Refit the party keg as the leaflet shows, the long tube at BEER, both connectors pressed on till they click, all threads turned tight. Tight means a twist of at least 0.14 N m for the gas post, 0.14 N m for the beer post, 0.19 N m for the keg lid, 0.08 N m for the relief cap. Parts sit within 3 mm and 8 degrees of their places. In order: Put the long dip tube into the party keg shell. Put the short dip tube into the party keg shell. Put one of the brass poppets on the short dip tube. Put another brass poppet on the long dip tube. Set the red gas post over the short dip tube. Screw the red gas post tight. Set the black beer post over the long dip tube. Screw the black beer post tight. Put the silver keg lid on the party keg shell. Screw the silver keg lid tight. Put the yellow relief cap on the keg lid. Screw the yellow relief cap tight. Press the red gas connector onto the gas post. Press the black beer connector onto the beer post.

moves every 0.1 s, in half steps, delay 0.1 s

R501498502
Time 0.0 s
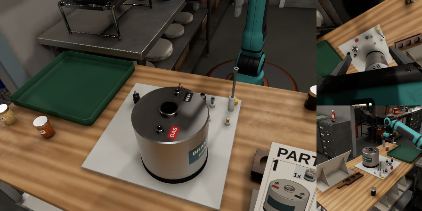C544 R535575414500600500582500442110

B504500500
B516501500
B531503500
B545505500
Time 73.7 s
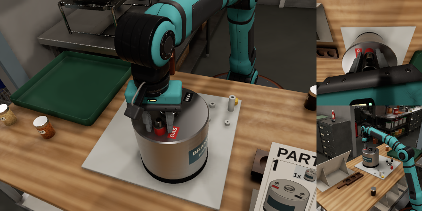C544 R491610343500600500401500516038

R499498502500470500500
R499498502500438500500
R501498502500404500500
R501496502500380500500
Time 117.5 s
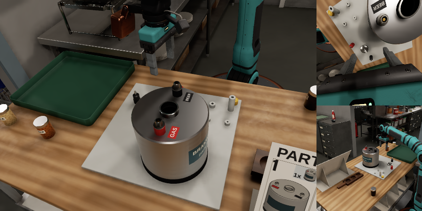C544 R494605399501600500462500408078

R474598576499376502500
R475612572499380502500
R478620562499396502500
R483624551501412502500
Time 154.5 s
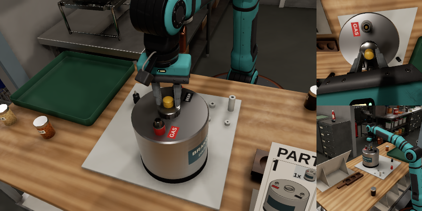C544 R497605359500600500402500522036

R500496500500406500500
R502496501500382500500
R502498501500366500500
R501498502500362500500
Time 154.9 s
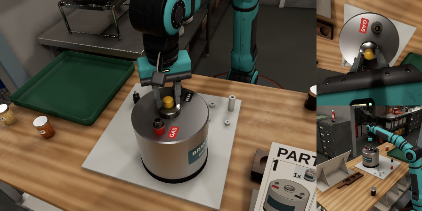C544 R497605359500600500402500479036

R501498502499360502500
R501498502499360502500
R501498502499360502500
R501498502500360500500
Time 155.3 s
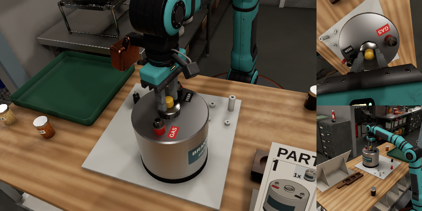C544 R497605359500600500447500415036

R501498502500360500500
R501496502500360500500
R501496502498360499500
R501496502498360499500
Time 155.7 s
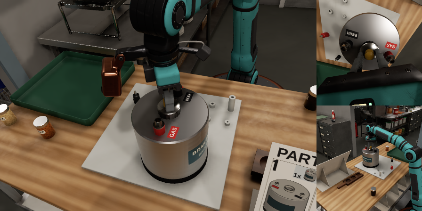C544 R497605359500600500524500403036

R499498502498360499500
R499498502500360500500
R501498502500360500500
R501498502500360500500
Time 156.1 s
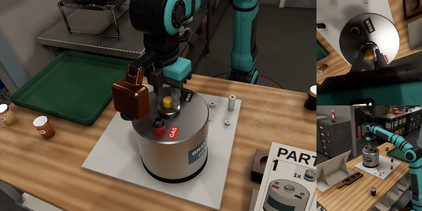C544 R497605359500600500591500459036

R501498502500360500500
R501498502500360500500
R500498500500360500500
R501496502500360500500
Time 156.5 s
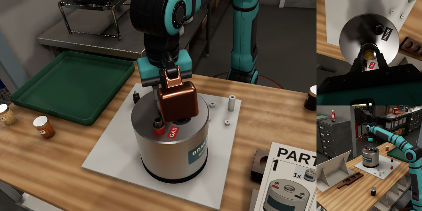C544 R497605359500600500596500527036

R499496502500360500500
R501496502500364500500
R501498502500388500500
R502498501500418500500
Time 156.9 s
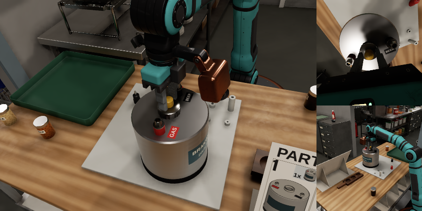C544 R497605359499600499539501592036

R501498502500454500500
hold
hold
R501498502500500500464
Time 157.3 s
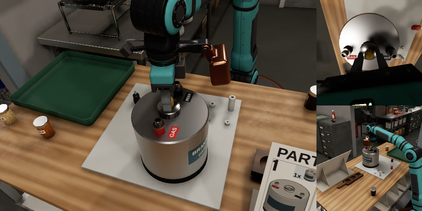C544 R497605359500600499513501599036

hold
R501498502
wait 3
R501498502501530498500
R501498502501562498500
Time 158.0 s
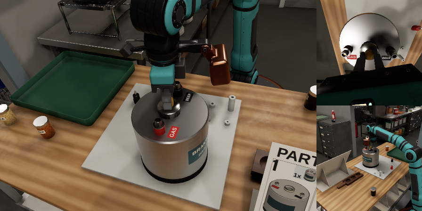C544 R497605359500600499513501599024

R501498502501598498500
R501498502500620500500
R501498502500632500500
R501498502500638500500
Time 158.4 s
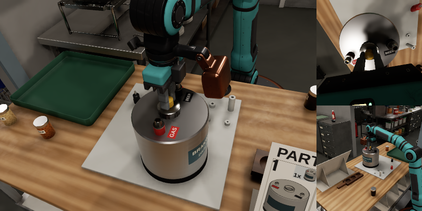C544 R497605359500600500554500584024

R501498502500640500500
R501498502500640500500
R501498502500640500500
R501498502500640500500
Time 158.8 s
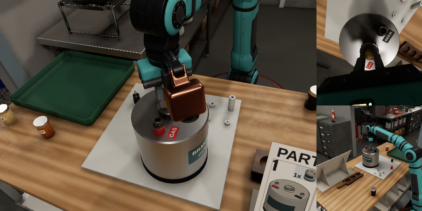C544 R497605359500600500598500520024

R501498502500640500500
R501498502498640499500
R501498502498640499500
R501498502498640499500
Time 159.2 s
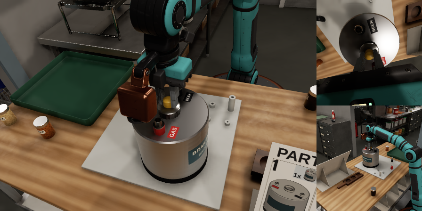C544 R497605359500600500583500444024

R501498502500640500500
R501498502500640500500
R501498502500640500500
R501498502500640500500
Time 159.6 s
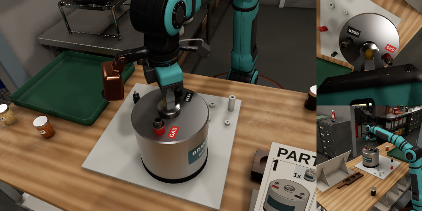C544 R497605359500600500517500401024

R501498502500640500500
R501498502500640500500
R501498502500640500500
R501498502500640500500
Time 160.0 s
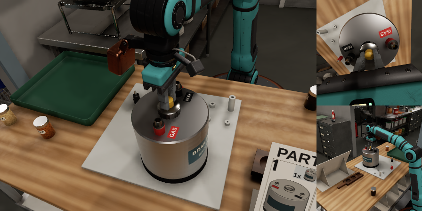C544 R497605359500600500441500419024

R501498504500640500500
R501498504500636500500
R501498504500612500500
R501498504500582500512
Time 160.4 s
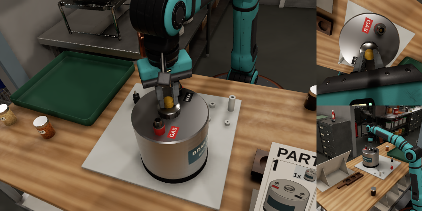C544 R497605359500600500401500486024

R501498502500546500500
hold
hold
R499498502500496500500
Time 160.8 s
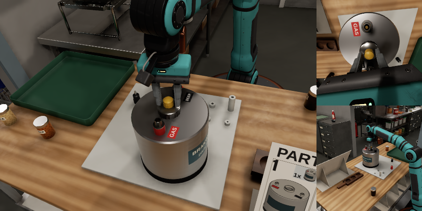C544 R498605359500600500403500523036

R499498502500470500500
R501496502500440500500
R501496502500404500500
R501498502500382500500
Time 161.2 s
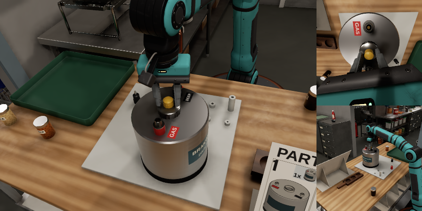C544 R497605359500600500400500504036

R501498502500366500500
R501498502499362502500
R501498502499360502500
R501498502499360502500
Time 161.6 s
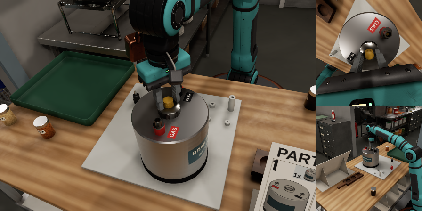C544 R497605359500600500418500443036

R502498501500360500500
R502498501500360500500
R501496502500360500500
R501496502500360500500
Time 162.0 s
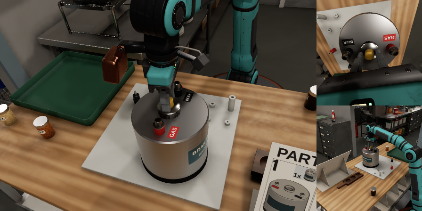C544 R497606359500600500484500401036

R501496502498360499500
R499498502498360499500
R499498502498360499500
R499498502500360500500
